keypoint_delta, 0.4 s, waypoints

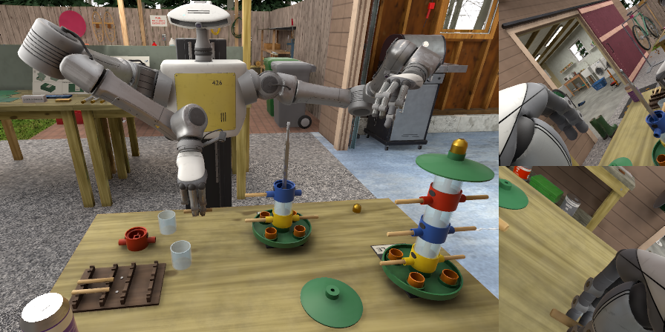R -125 420 661, 0 100 -1, 12 -1 -99, 4, tips 17 38 134, 26 57 136, 8 59 135, -11 47 60. L 355 201 771, -34 87 -37, 59 50 64, 66, tips 12 -10 134, 25 -92 136, 7 -92 135, -11 -44 72. Base. Camera 513, 1 41 91, 100 -1 0

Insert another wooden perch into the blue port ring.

R579484555502500497500500506t502519493i497489496m499491496r500500500 L500500500503502503497497497t500500500i500500500m500500500r500500499 B500500500
